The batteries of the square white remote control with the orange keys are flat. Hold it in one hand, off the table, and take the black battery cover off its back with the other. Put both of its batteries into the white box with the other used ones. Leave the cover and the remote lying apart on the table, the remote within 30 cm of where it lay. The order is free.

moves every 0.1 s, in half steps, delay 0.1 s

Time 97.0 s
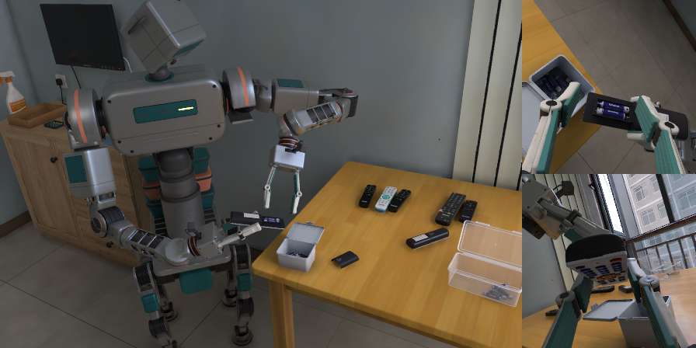C528 R479695548594465503506508401044e350715596 L500685551480571433407465491072e566647661

hold
hold
hold
hold
L496512499
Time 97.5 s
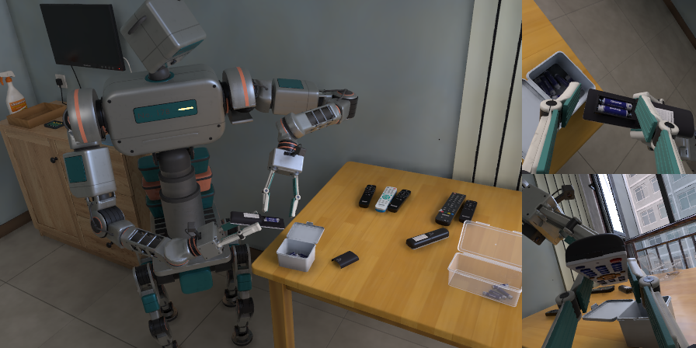C528 R479695548594465503506508401044e350715596 L499687551479571433407465492072e566648661

L494520500
L490528501
L492526500
L494522502
L496520501
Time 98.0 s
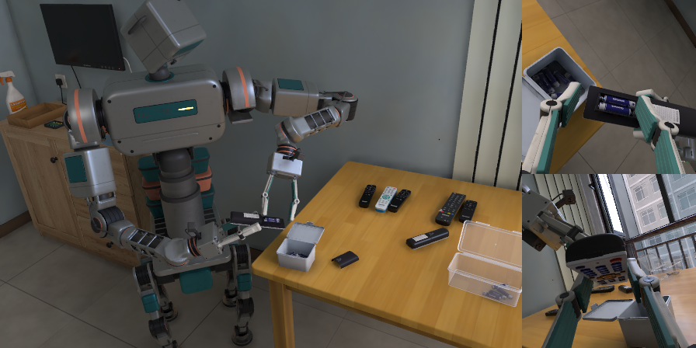C528 R479696548594465503506508401044e350715596 L498691551479571433407465492072e565649660

R502498501 L501516502502500499500
L509512502
L513508503
L517506502
L517500502
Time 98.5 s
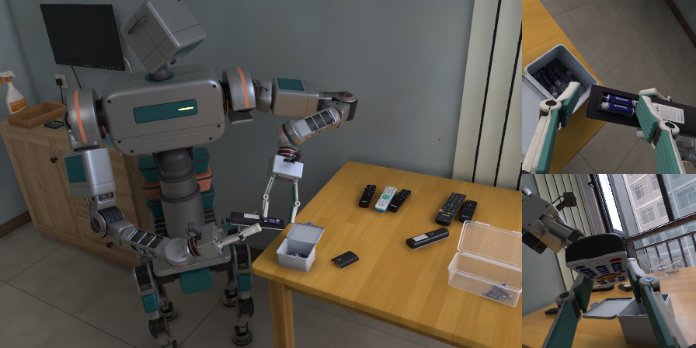C528 R479696548594466503506508401044e349715596 L499693551478571433407464492073e565650661

L515494500501498498500
L515486500
L513480501
L508482500
L502486499
